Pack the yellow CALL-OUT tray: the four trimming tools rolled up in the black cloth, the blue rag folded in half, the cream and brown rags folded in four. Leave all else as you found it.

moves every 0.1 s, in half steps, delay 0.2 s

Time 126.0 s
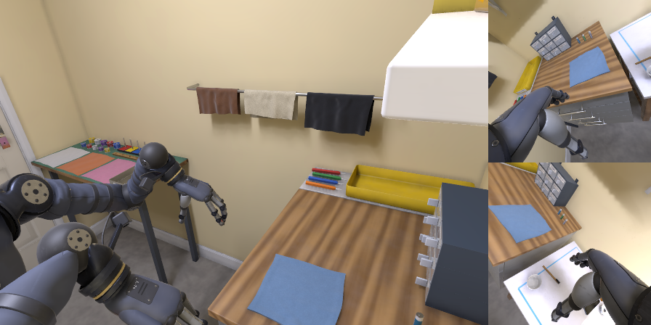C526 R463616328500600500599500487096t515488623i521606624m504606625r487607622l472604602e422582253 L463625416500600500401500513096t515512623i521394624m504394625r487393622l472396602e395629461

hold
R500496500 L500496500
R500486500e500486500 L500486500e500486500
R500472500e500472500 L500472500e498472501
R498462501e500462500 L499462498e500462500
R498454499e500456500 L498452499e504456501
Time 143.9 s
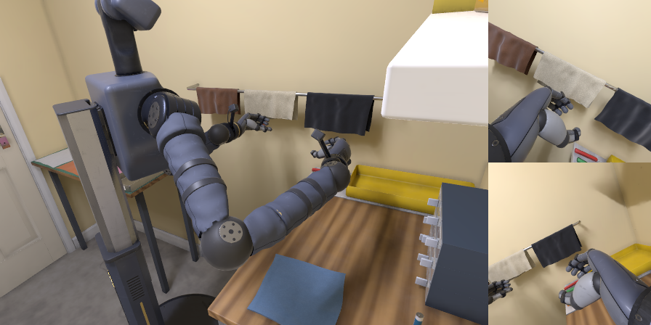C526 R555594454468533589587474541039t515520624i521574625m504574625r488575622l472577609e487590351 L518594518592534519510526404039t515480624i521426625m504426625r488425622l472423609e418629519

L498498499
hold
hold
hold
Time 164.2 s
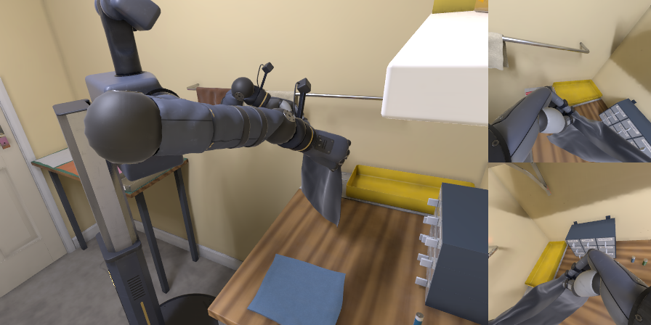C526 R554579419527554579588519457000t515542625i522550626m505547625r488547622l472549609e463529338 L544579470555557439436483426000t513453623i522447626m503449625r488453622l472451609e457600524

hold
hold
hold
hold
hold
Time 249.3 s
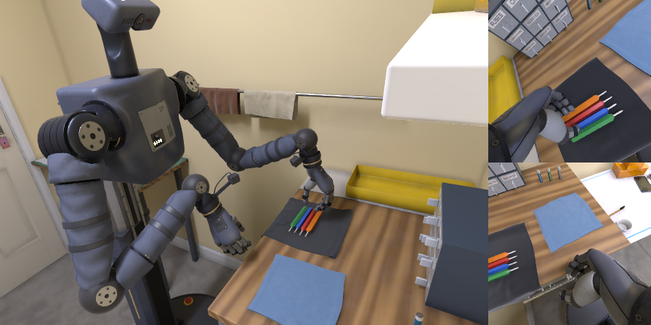C526 R491646421536577552530544415032t515523624i521570625m504571626r487571622l472573609e416627361 L548643453472595514420469552029t515475625i521431626m504431626r488431622l472429609e488621503

R497498511479482491500t500499500i500501500m500501500r500501500l500501500 L487496528483502484500t500502500i500498500m500498500r500498500l500498500
R499498513477484492500t500499500 L487496530483502484500
R501500512477484492500t500498500i500501500m500501500r500501500l500501500 L485498531486502485500t500502500i500498500m500498500r500498500l500498500
R501500512479482491500i500501500 L487498528486502485500
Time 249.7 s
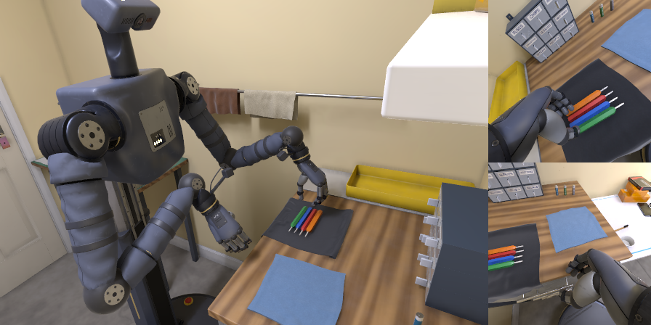C526 R491646423536583544544526414034t515522624i521571625m504572626r487572622l472574609e419626361 L546642459484599502418486555032t515477625i521429626m504429626r488429622l472427609e478625513

R501500512479482491500i500501500m500501500r500501500l500502500 L486498526484500486500t500502500i500498500m500498500r500498500l500498500
R502500514477482492500i500501500l500501500e527496499 L484500527486500485500l500498500
R502500514477482492500t500499500i500501500m500501500r500501500l500501500 L484500527485502483500t500503500i500498500m500498500r500498500l500498500
R504500514477482492500 L486500526483502484500
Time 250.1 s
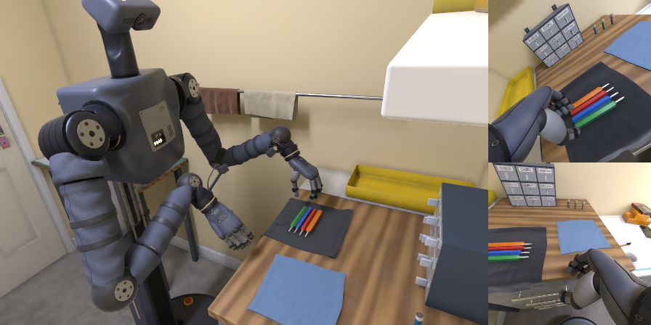C526 R491646425536587534557508418037t515521624i521572625m504573626r487573622l472575609e423626361 L543642464496599491418502556036t515479625i521427626m504427626r488427622l472425609e467628521

R504502515479482491500t500499500i500501500m500501500r500502500l500501500 L486500526484502486500t500503500i500498500m500498500r500498500l500498500
R506502515479482491500t500499500 L484502525486502485500
R506502515477482492500t500499500i500501500m500501500l500501500 L484502525485500483500t500502500i500498500m500498500r500498500l500498500
R506502515477482492500t500499500i500501500 L484502525485500483500
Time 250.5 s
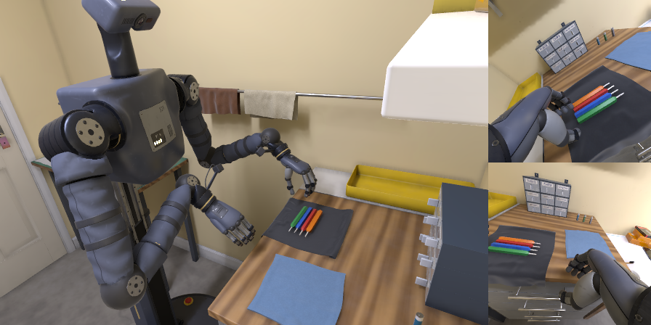C526 R492647428538589524567491427039t515520624i521574625m504574626r487575622l472576609e428625361 L540642470508598479420518557042t515482625i521425626m504425626r488424622l472423610e455628529

R506502515479482491500t500499500i500501500m500501499r500501500l500501500 L484502525486502485500i500498500m500498500r500498500l500498500
R506500517479482491500t500499500i500501500e525492502 L484504525486500485500
R506502517477482492500t500498500i500501500m500502500l500502500e528492503 L482508525485498483500t500501500
R506502517477482492500 L478512526485498483500
